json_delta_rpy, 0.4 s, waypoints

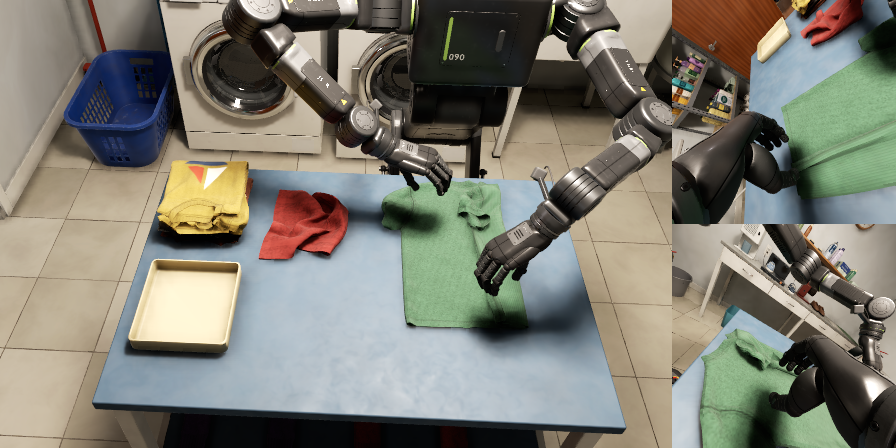R 331 -102 97, 1 34 -94, 15 93 34, 43, tips 15 18 124, 21 76 126, 4 76 125, -12 77 122, -28 78 109. L 589 21 99, 10 6 -99, -23 97 4, 44, tips 15 -17 124, 21 -76 126, 4 -76 125, -12 -77 121, -28 -79 110. Base. Camera 1345 -282 1034, -69 -1 -73, -4 100 2

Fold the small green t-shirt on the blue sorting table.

{"right": {"position": {"x": 109.5, "y": -67.7, "z": 31.1}, "rotation": {"roll": -10.4, "pitch": -2.1, "yaw": -3.7}, "thumb": {"thumb_x": 0.1, "thumb_y": -0.2, "thumb_z": 0.0}, "index": {"index_x": 0.0, "index_y": 0.1, "index_z": 0.0}, "middle": {"middle_x": 0.0, "middle_y": 0.4, "middle_z": 0.0}, "ring": {"ring_x": 0.0, "ring_y": 0.1, "ring_z": 0.0}, "little": {"little_x": 0.1, "little_y": 0.4, "little_z": -0.1}}, "left": {"position": {"x": -93.6, "y": 49.3, "z": 34.5}, "rotation": {"roll": -9.2, "pitch": 2.9, "yaw": -2.2}, "thumb": {"thumb_x": 0.1, "thumb_y": 0.1, "thumb_z": 0.0}, "index": {"index_x": 0.0, "index_y": -0.1, "index_z": 0.0}, "middle": {"middle_x": 0.0, "middle_y": -0.1, "middle_z": 0.0}, "ring": {"ring_x": 0.0, "ring_y": -0.1, "ring_z": 0.0}, "little": {"little_x": 0.1, "little_y": -0.2, "little_z": 0.0}}, "base": {"forward": -0.2, "left": -0.1, "turn_left": 0.0}}
